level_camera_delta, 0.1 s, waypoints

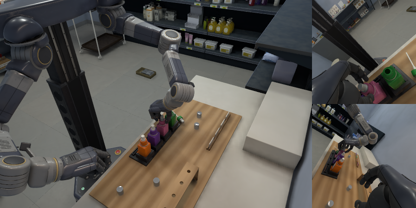R -204 573 409, 27 94 21, 75 -34 57, 36, tips 15 22 124, 24 72 125, 6 72 125, -10 40 66, -22 40 59. L -7 687 742, 1 100 1, 77 0 -64, 30, tips 19 -25 124, 24 -70 125, 5 -69 125, -10 -43 57, -22 -42 52. Base. Camera 803, -3 63 78, 100 5 0

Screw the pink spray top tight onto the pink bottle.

R500499500500500501499t500500500i500499500m500500500r500500500l500500499 L500500500499446500503t496502501i500499500m501498500r500503508l500501505 B500500499
